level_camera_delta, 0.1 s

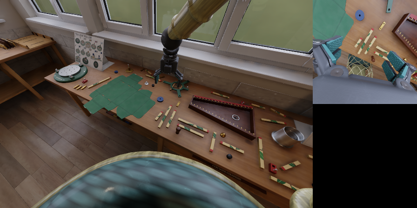R 63 403 504, 0 100 0, 97 0 -26, 112. Base. Head 15 49. Camera 1393, 0 76 65, 100 0 0

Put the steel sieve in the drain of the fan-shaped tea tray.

R501499499500500500500 B518500521
